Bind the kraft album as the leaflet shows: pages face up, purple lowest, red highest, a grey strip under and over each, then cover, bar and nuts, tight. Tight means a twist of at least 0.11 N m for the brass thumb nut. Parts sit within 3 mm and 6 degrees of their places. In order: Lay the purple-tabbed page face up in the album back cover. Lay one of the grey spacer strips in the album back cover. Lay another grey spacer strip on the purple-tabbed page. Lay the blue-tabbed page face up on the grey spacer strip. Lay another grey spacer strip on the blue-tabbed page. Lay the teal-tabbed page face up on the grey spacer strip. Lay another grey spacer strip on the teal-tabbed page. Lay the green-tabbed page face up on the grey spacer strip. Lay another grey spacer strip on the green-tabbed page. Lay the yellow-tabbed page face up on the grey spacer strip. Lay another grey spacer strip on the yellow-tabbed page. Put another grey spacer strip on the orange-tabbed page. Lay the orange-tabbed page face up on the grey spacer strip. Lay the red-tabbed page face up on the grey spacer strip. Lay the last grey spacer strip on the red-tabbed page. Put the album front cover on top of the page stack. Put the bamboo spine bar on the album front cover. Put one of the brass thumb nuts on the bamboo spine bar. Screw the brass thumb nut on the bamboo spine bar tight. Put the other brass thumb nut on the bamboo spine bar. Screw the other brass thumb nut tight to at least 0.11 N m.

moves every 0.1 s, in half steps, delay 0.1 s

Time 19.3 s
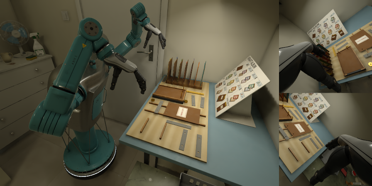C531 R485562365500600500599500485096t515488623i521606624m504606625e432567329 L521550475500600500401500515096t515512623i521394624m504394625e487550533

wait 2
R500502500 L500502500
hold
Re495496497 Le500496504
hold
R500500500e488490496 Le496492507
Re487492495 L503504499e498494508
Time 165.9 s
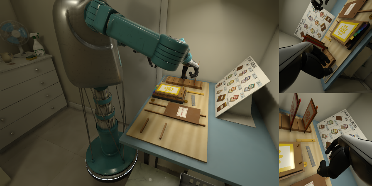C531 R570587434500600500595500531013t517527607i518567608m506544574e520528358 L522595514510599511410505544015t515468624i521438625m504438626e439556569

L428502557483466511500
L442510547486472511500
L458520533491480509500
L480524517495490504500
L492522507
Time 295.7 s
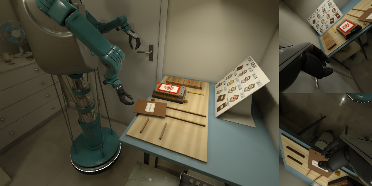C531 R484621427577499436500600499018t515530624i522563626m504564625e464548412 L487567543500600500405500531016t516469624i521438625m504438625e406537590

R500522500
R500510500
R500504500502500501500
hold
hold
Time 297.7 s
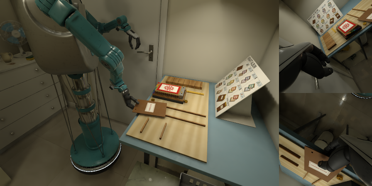C531 R494627425577500437500600500016t515531624i522562626m504562626e464549413 L487567543500600500405500531016t516469624i521438625m504438625e406537590

Ri500494500m500494500
Rt500505500i500494500m500494500
R500500500t500504500i500494500m500494500
Rt500504500i499494500m500494500
Rt500501499i499497499m500499499
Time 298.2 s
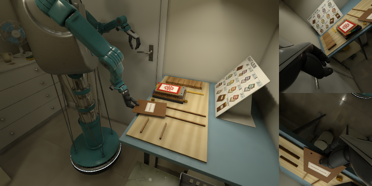C531 R494628425577500437500600500001t515538625i522554626m504554626e463549413 L487567543500600500405500531016t516469624i521438625m504438625e406537590

Rt501516494i499488495m500495497
Rt504532484i498481489m500491494
Rt506541476i497476486m501488493
R500494500
R500488500i497474485
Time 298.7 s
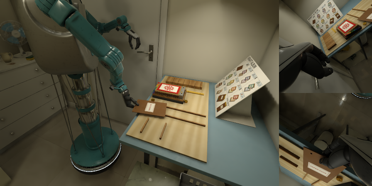C531 R494628425577500437500600500000t516540624i522551625m507552624e463549413 L487567543500600500405500531016t516469624i521438625m504438625e406537590

R500480500m497488493
R500474500m496487493
R500462500
R500456500
R500458500
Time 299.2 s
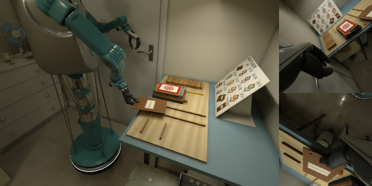C531 R494621425577501437499600500000t516540624i521551625m509552624e466546410 L487567543500600500405500531016t516469624i521438625m504438625e406537590

R500464500
R500474500
R500484500
hold
R500498500
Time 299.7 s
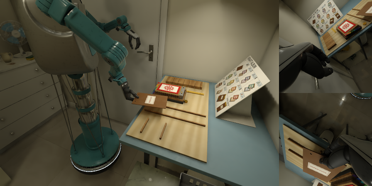C531 R493614425577501437499600500000t516540624i521551625m508552624e469542407 L487567543500600500405500531016t516469624i521438625m504438625e406537590

Rm497486492
hold
hold
R499498502501496498500t508539477m502488494
R500492504500488500500
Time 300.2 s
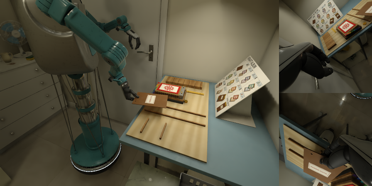C531 R494614425578500437500600500000t514540624i520551625m503552624e470542407 L487567543500600500405500531016t516469624i521438625m504438625e406537590

R501484507500478500500
R501478512502468501500m497485491
R501470516502456501500
R500464518500446500500e513472457
R502464519500440500500m501488493e501478437
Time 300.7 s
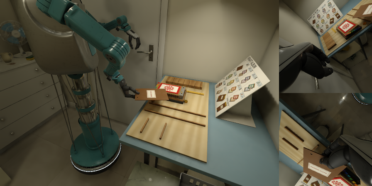C531 R494608429592502461499600501000t515540624i521551625m504552624e472538403 L487567543500600500405500531016t516469624i521438625m504438625e406537590

R503466520503438499500e489480420
R504476522503434499500e480480416
R506488523503432499500m497485491e474478415
R506496523502430501500e470474415
R509498522502430501500e466472417
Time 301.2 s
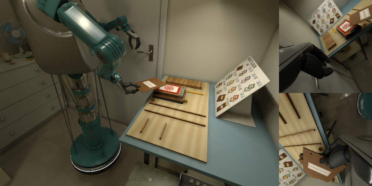C531 R496602437598502517497600502000t515540624i521551625m506552624e470532383 L487567543500600500405500531016t516469624i521438625m504438625e406537590

R509500522501430498500m500488494e464472425
R510502523501432498500e467472438
R511504522502438501500i498474485m503490495e479474458
R511506519502444501500
R510506516502454501500
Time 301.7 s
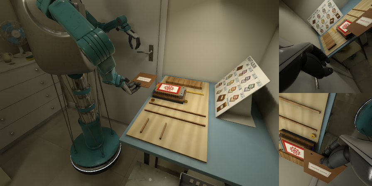C531 R497602446573501569496600502000t515540624i521551625m504552625e462525367 L487567543500600500405500531016t516469624i521438625m504438625e406537590

R508506511499464502500t508538478i497475486m500486493
R505506507499476502500m499485492
R504504505500486500500
R501502503500492500500
hold
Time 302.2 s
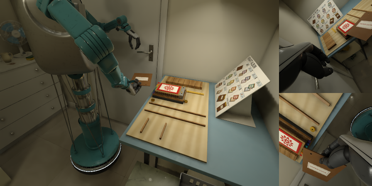C531 R497603449553502585496600500000t516540624i522551625m505552625e461523365 L487567543500600500405500531016t516469624i521438625m504438625e406537590

hold
L504506497503502499500t499501500i500498500m500499500
L511512492504506497500
L520522483507510495500i500499500
L528534476512514490500
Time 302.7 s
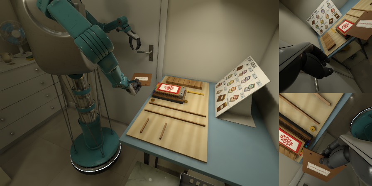C531 R497603449553502585496600500000t516540624i522551625m505552625e461523364 L489570541501600503406500535018t515469624i521437625m504437625e408538588

L540546466518520487500
L547556461522524484500
L554564456523526482500
L555568454525528481500
R500500500 L552566455528532481500
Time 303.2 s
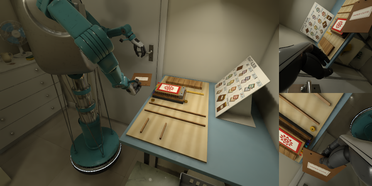C531 R497603449553502585496600500000t516540624i522551625m505552625e462523365 L502584532517597519416504554018t515470624i521437625m504437625e416545578

L548560455529536479500
L536548456533542474500
R500500500 L521534459540546471500
L508520463543550468500
L499512468544554466500
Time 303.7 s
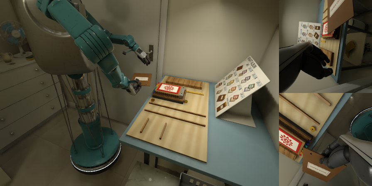C531 R498603449553502585496600500000t516540624i522551625m505552625e461523365 L511595523544582535439499579018t515470624i521437625m504437625e421548571

L492506471544554466500
L489506474546554467500
L488506476546554467500
L488506476546554467500
L489506478545554469500
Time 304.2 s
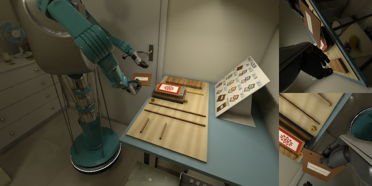C531 R497603449553502585496600500000t516540624i522551625m505552625e461523365 L510595514585545529483471594018t515470624i521437625m504437625e420547574

L488508480545554469500
L487508482546554467500
L486510484546554467500
L485514486545554469500
L485520486545554469500
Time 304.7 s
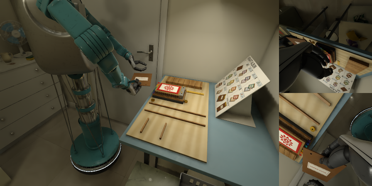C531 R497603449553502585496600500000t516540624i522551625m505552625e461523365 L507596508599512494512435575018t515470624i521437625m504437625e422542577

L484526487545552469500
L483528489543552468500
L480518492543552468500
L474504493545552469500
L471486494545552469500
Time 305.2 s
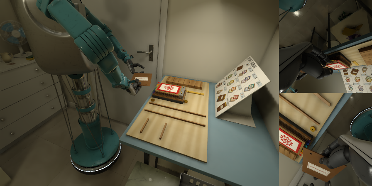C531 R497603449553502585496600500000t516540624i522551625m505552625e461523365 L502600504586496450516408535018t515470624i521437625m504437625e425538579

L471472494542550470500
L472474497539546473500
L474488498534540477500
Rt508538478i496476487m500485491 L484514496521526486500
L493534496508512493500
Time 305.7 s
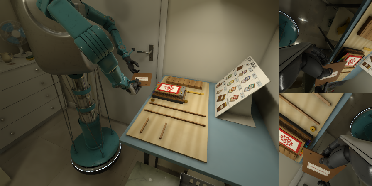C531 R498603449553502585496600500000t516540624i522551625m505552625e461523365 L494597502561500421501400501018t515470624i521437625m504437625e432526582

L498536499
L499526502
hold
L500504500
hold
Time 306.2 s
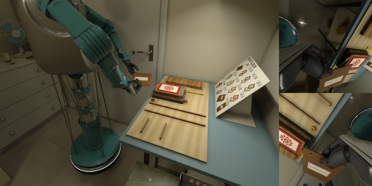C531 R497603449553502585496600500000t516540624i522551626m505552625e461523365 L494603502560500420500400500018t515470624i521437625m504437625e430532581

hold
hold
hold
L502500496
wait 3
L499496493501500503500
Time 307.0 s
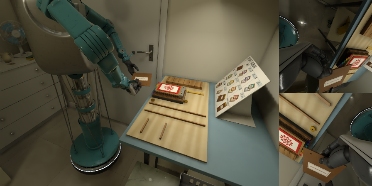C531 R497603449553502585496600500000t516540624i522551626m505552625e461523365 L494603501560500420500400500018t515470624i521437625m504437625e430532580

L496492487503500504500
L497492480
L496498478504498502500
L496500473
L496500473
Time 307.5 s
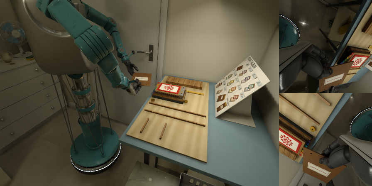C531 R497603449553502585496600500000t516540624i522551626m505552625e461523365 L493602496561503421502400498018t515470624i521437625m504437625e436528577

L496500473
L497500476
L499500484
L498500490
L500500496
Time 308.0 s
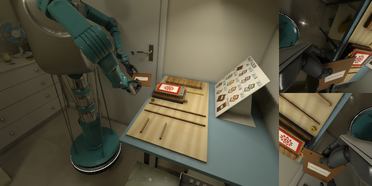C531 R497603449553502585496600500000t516540624i522551626m505552625e461523365 L493602491561503421502400498018t515470624i521437625m504437625e439528574

hold
L500500500
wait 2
Lt500496500i500504500m500505500
hold
Li500505500m500505500
Lt500497500i500505500m500505500
